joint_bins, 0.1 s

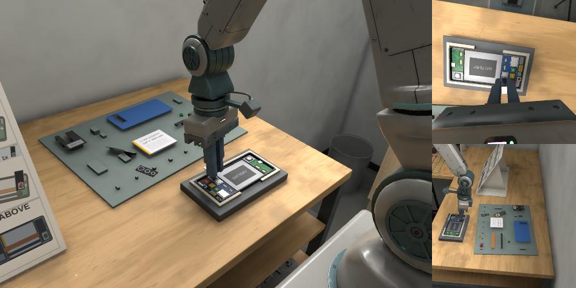R joints 4 25 3 126 -3 39 -12, 422 -12 49, -17 -1 -99, -22 98 3, 11. Torso joints 528. Camera 33 378 479, 59 -58 -56, -67 -74 7

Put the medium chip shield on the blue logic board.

126 128 125 129 130 128 137 21 128
